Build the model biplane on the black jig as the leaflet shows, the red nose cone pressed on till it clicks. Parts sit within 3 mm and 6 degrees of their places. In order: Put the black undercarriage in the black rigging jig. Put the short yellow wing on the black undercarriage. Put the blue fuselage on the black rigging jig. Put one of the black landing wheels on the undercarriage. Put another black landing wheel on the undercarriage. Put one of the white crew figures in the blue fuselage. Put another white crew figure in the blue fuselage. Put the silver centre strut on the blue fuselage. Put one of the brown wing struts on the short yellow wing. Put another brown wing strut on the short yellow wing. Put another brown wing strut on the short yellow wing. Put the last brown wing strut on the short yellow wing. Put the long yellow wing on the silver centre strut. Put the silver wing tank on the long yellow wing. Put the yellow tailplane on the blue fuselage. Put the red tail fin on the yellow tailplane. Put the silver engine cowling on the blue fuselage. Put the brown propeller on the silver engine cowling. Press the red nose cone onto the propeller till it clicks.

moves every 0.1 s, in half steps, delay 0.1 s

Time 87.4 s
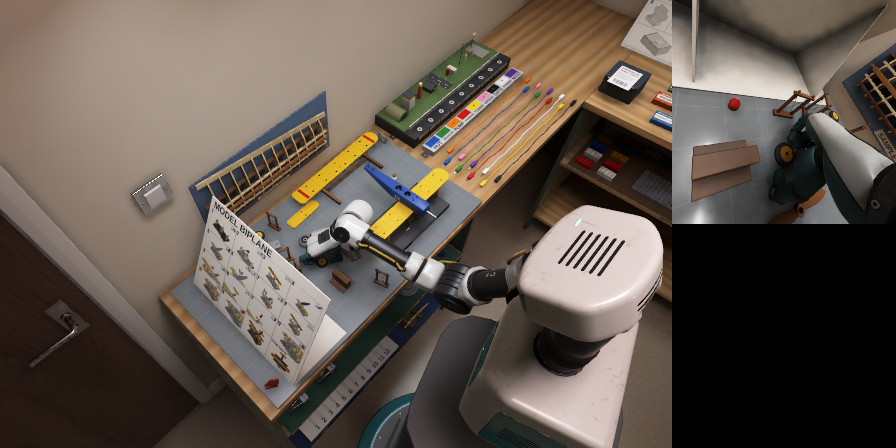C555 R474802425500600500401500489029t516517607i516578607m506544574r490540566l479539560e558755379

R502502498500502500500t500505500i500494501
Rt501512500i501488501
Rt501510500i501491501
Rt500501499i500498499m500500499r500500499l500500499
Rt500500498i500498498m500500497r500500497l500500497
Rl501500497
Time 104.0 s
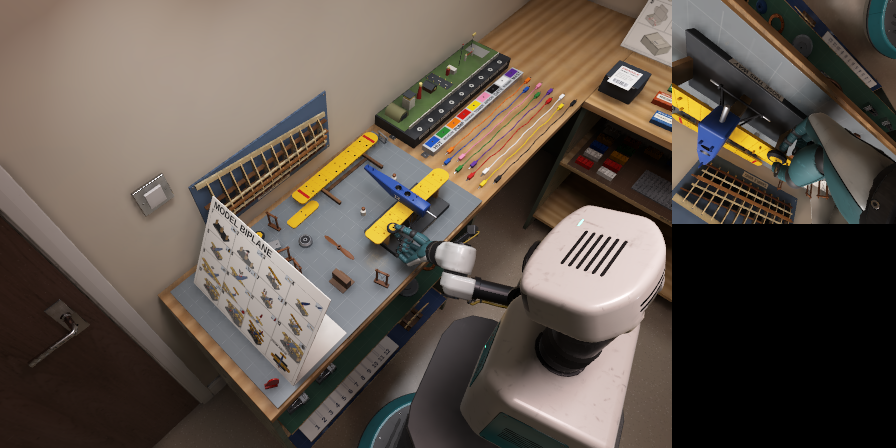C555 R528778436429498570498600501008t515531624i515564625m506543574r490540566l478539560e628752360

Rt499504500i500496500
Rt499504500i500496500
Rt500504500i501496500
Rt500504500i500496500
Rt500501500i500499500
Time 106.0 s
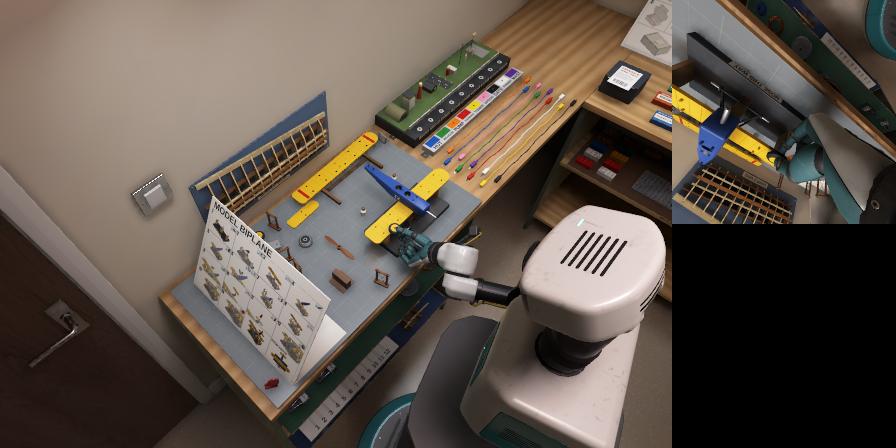C555 R530778434429499570499600501000t515538624i516557625m507544564r490542556l478541551e631750359

R542474474508500486500
R547464481511500480500
R549456489513502473500
R546454498519502468500
R547456501520502466500
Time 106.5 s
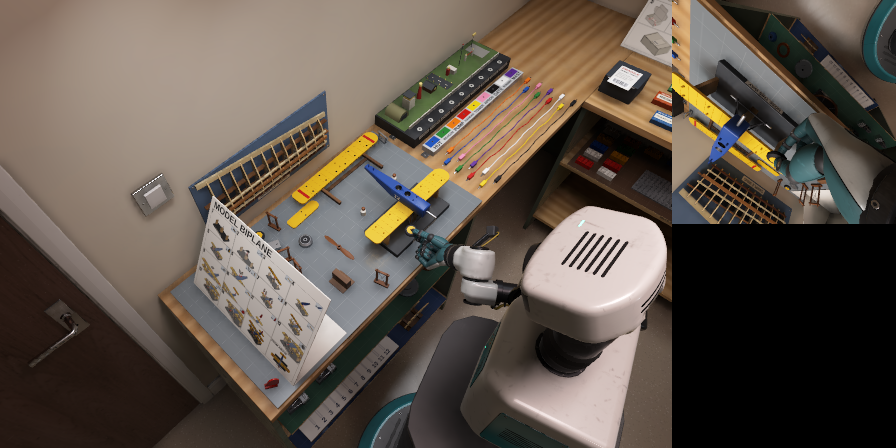C555 R542770429429505571515599509000t515538624i516557625m507545563r490543556l478542551e642740362

R548464505520502464500
R548470505519502462500
R546482506519502462500
R546490506519502462500
R546494506520502464500
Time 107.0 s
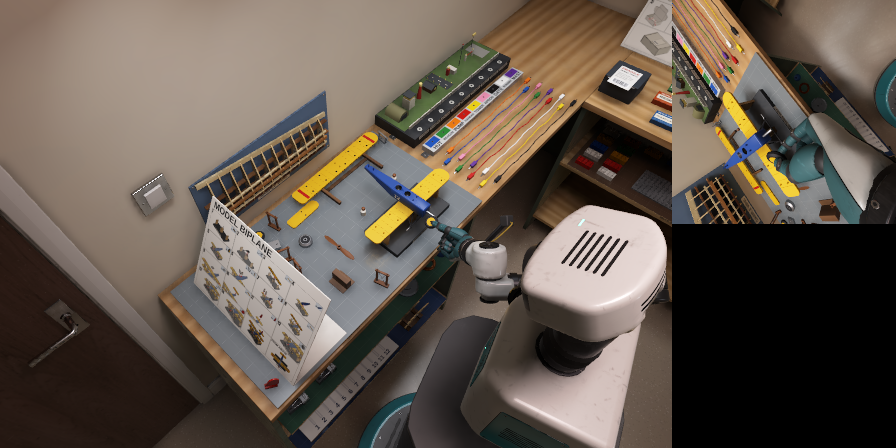C555 R555764431433514573544586524000t515538624i516557625m507545563r490543556l478542551e648730370

R547496503522502463500
R545496504522502463500
R548498505522504463500
R546496506520504464500
R543498504518502464500
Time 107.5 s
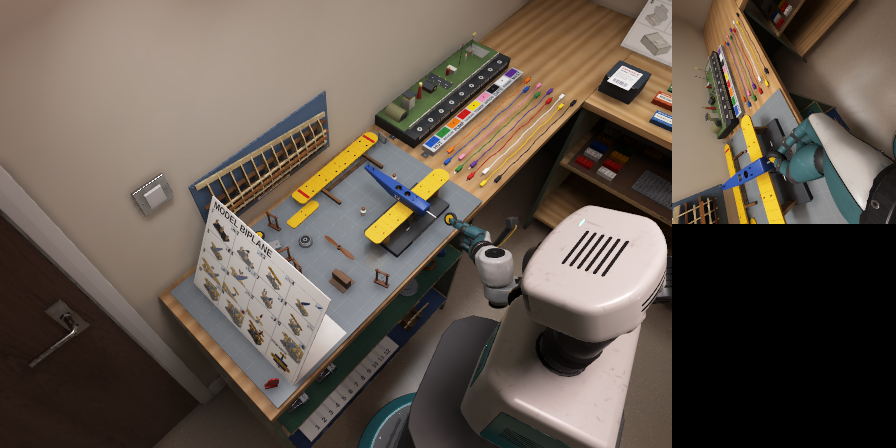C555 R567764433440520577568563537000t515538624i516557625m507545563r490543556l478542551e651727367

R537498503517502468500
R531498504514502475500
R523498502511502482500
R513496502508500488500
R504498499
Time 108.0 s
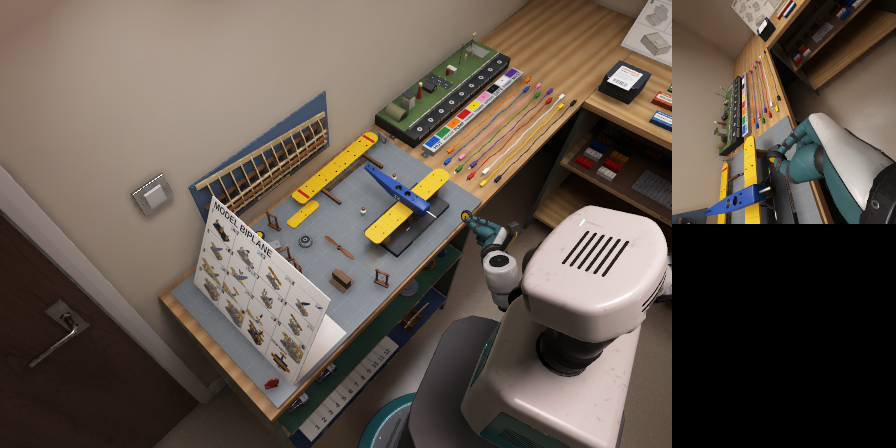C555 R576764434445524580580542542000t515538624i516557625m507545563r490543556l478542551e653724367

R500498498502500498500
hold
hold
B502501505
B508504518
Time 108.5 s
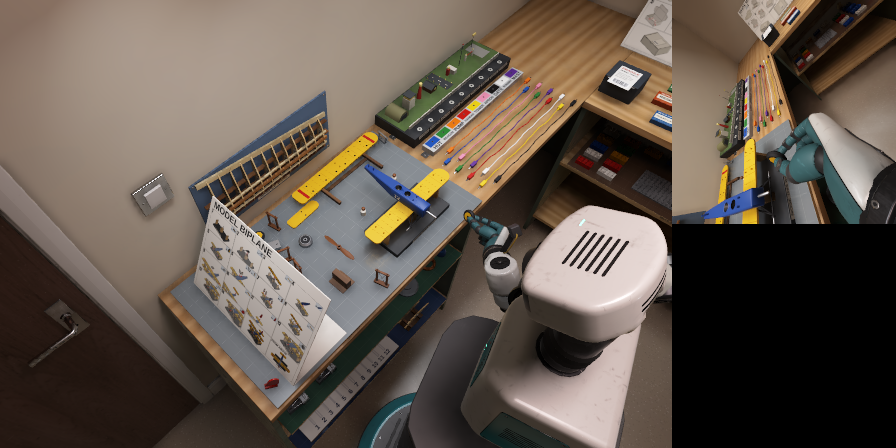C555 R577764434446524581581540543000t515538624i516557625m507545563r490543556l478542551e653724367

B515509536
B522513552
B526515562
R489498498 B526515562
B522513554
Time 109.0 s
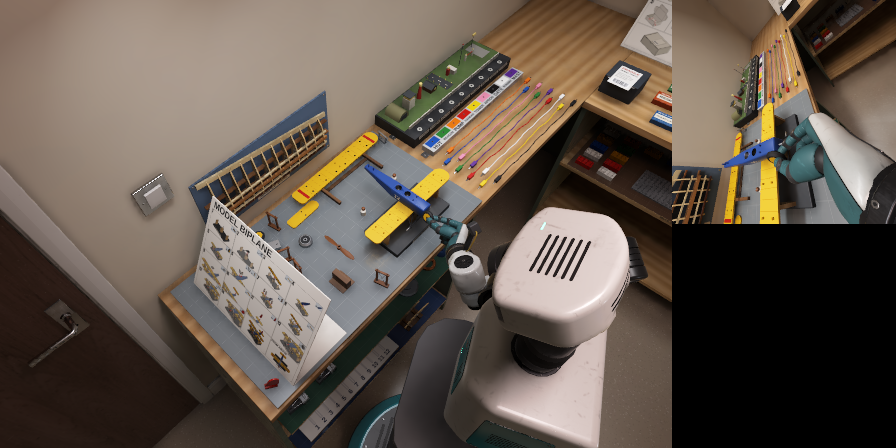C555 R541764434432524570572540556000t515538624i516557625m507545563r490543556l478542551e628725381

B517510540
B509505521
hold
hold
hold
